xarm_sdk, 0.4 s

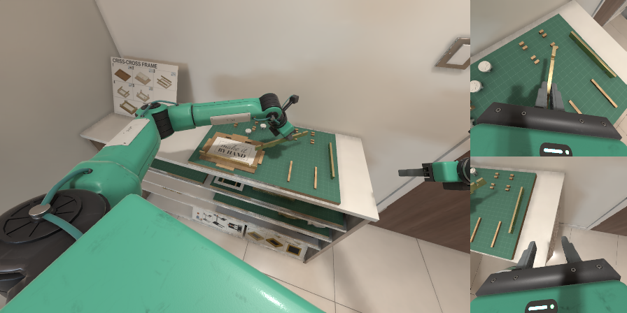R 655 -286 965, 50 29 -82, 51 -86 0, 52. L 715 102 902, 47 -37 -80, -62 -78 0, 7. Base. Camera 125 38 1376, 59 33 -74, 48 -88 0
right.set_servo_cartesian([654.7, -285.6, 964.9, 179.9, -35.2, 30.7])
right.set_gripper_position(400)
left.set_servo_cartesian([714.7, 102.5, 902.3, 179.9, -36.5, -38.3])
left.set_gripper_position(54)
base.move(0.0, 0.0, 0.0)

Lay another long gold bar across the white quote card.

right.set_servo_cartesian([654.8, -285.8, 964.8, 180.0, -35.1, 30.7])
left.set_servo_cartesian([692.5, 198.0, 895.9, 180.0, -36.5, -59.5])
left.set_gripper_position(1)
base.move(0.1, 0.0, 0.0)
